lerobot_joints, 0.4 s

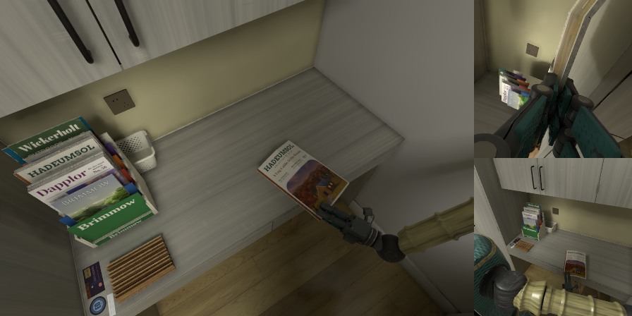R joints 69 71 44 120 89 -67 53, 530 -298 64, 86 50 9, 11 -2 -99, 3. Torso joints 724. Base. Camera 340 66 909, 52 -20 -83, -46 -89 -7
{"j1.pos": 68.5, "j2.pos": 70.8, "j3.pos": 44.0, "j4.pos": 119.6, "j5.pos": 88.6, "j6.pos": -66.7, "j7.pos": 52.8, "grip.pos": 3, "t1.pos": 723.6, "forward.pos": 0.0, "left.pos": 0.0, "turn_left.pos": 0.0}

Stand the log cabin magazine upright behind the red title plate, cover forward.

{"j1.pos": 58.8, "j2.pos": 58.6, "j3.pos": 53.3, "j4.pos": 123.9, "j5.pos": 113.2, "j6.pos": -88.3, "j7.pos": 31.1, "grip.pos": 0, "t1.pos": 723.7, "forward.pos": 0.0, "left.pos": 0.0, "turn_left.pos": 0.0}
